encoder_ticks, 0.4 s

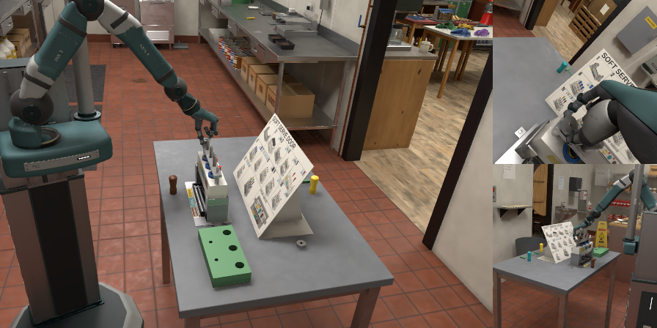R joints -81 26 117 -1 0, 126 537 1051, 0 1 -100, 15 99 1, 8, tips 3 29 125, 27 60 126, 7 44 72. Torso joints 748. Base. Camera 1329 -102 1714, -72 49 -49, 53 84 7
1122,2346,3381,2039,2051,8,3,29,125,27,60,126,7,44,72,748,0,0,2048

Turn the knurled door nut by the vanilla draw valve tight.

1123,2345,3381,2040,2051,0,19,38,122,18,52,122,7,43,71,748,0,0,2048
